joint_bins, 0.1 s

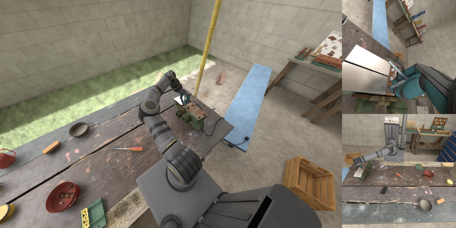R joints -4 77 -78 68 33 85 64, 394 -323 963, -23 21 -95, -62 -78 -2, 1, tips 13 32 104, 21 48 106, 5 45 104. Torso joints 594. Base. Head -38 52. Camera -1 111 1560, 49 -39 -78, -62 -78 0

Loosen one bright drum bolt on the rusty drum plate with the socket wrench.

118 132 125 137 126 119 134 0 128 128 128 128 128 128 128 128 128 128 128 128 128 128 128
